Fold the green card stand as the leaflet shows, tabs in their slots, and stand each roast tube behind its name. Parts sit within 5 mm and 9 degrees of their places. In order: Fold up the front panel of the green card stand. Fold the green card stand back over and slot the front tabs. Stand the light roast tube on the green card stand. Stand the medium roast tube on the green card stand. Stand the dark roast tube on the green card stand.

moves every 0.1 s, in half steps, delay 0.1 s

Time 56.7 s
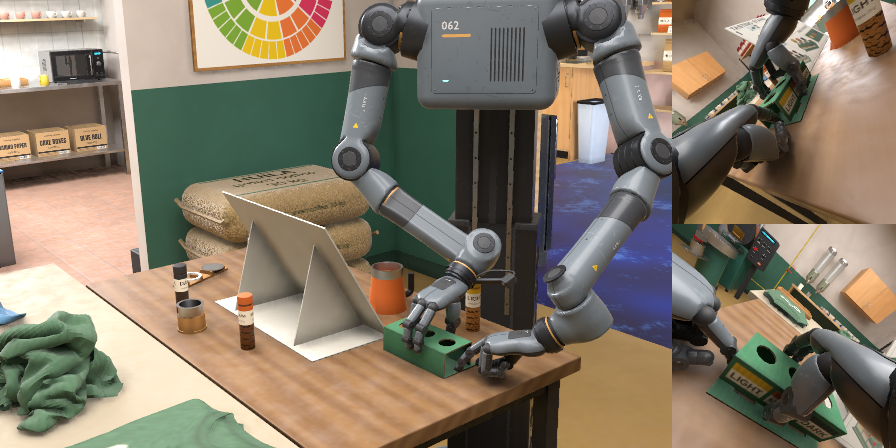C516 R542658597476595482424470442071t517501623i527589624m506589624r487541565e509582672 L566671578471595509591530473000t535423595i530390621m506460565r487463559e645576615

hold
Li498520505
hold
hold
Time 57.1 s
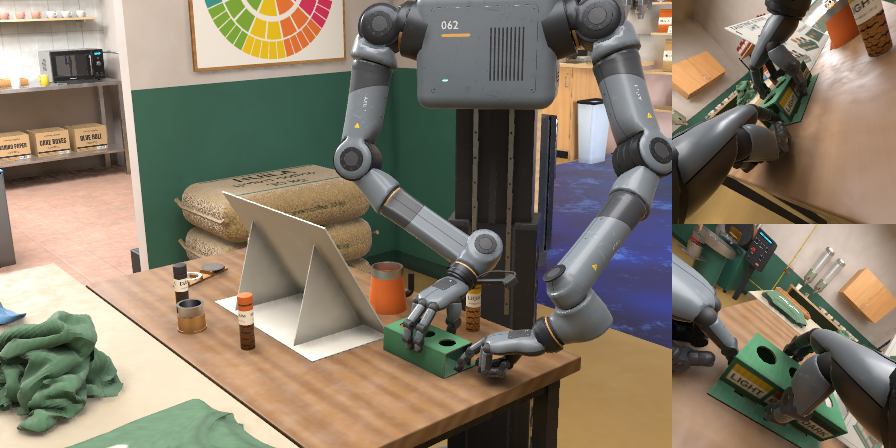C516 R542658597476595481424469443071t516501623i527589624m506589625r487541565e510582672 L566670578471595509591530473000t535423595i530390621m506460565r487463559e645575615

R498506499t500501500i500499500m500499500
Rt500499500i500501500m500501500
R500506500503500500500i500501500m500501500
Rt500498500i500501500m500501500
R498506499t500497500i500501500m500502500
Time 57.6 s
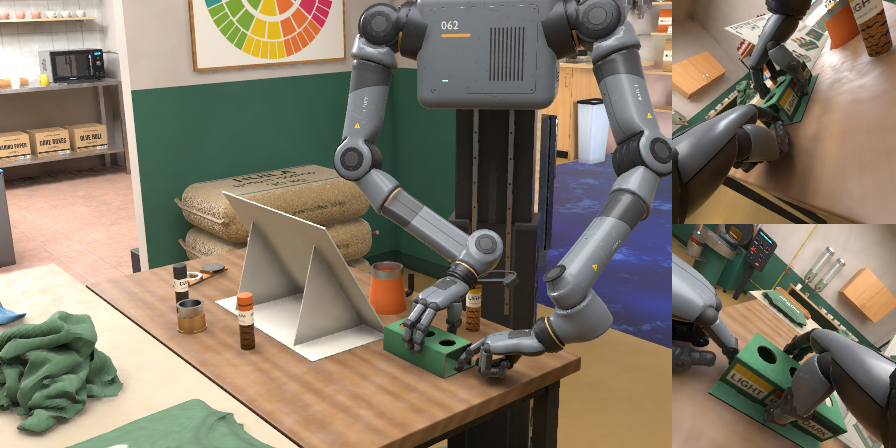C516 R542658597476595482423470443074t516500623i528591624m506591625r487541565e510582672 L566671578471595509591530473000t535423595i530390621m506460565r487463559e645576615

Rt500496500i500503500m500503500
Rt500495500i500503500m500504500
Rt500494499i500503500m500502500
Ri500501500
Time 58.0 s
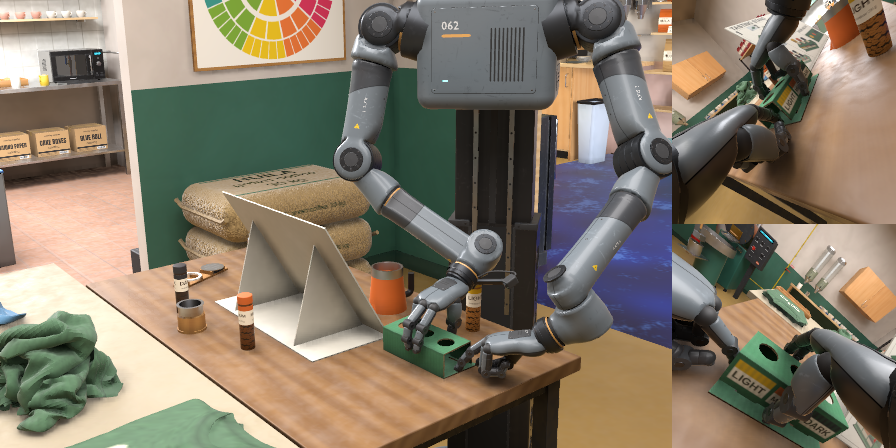C516 R542658597476595482423470443080t516499623i528595624m506595625r487541565e510582672 L566671578471595509591530473000t535423595i530390621m506460565r487463559e645576615

R500506500t500495499m500499500
Re500498493
Rt500498500i500498501
hold
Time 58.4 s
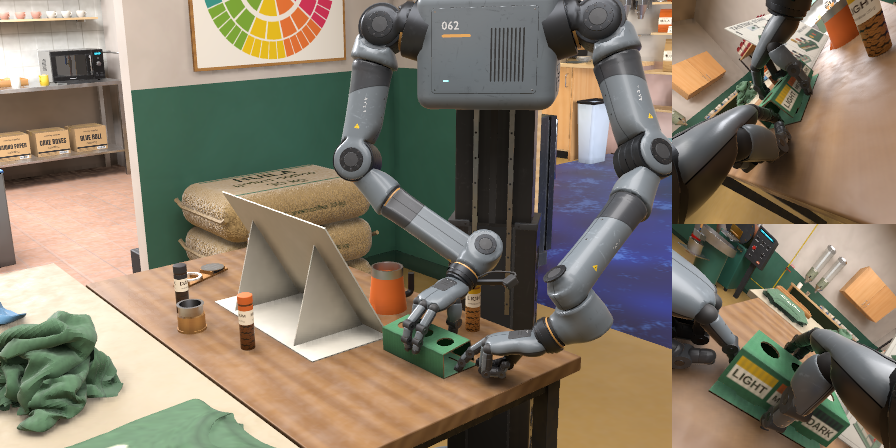C516 R542659597476595482423470443087t516493622i528597624m506595625r487541565e510582671 L567671578471595509591530473000t535423595i530390621m506460565r487463559e645575615

Rt501501501i500497501
Rt501507502i500496501r500500502
R500502497t501518503i499492501m500494500r500499500
R500498497t501528502i499487502m500488500r500500497
